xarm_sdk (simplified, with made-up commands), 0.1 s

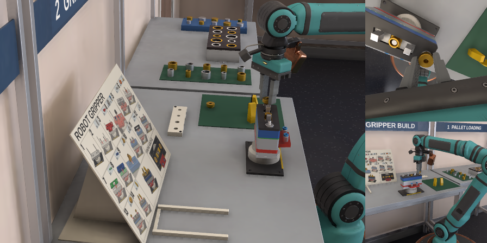R 340 39 159, 0 0 -100, 48 -88 0, 27. Camera 729 1506 798, -9 -90 -43, -100 9 3
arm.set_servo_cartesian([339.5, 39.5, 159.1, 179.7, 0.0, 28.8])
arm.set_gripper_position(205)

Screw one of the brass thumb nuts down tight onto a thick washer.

arm.set_servo_cartesian([339.8, 39.5, 158.5, 179.7, 0.0, 23.3])
arm.set_gripper_position(2)
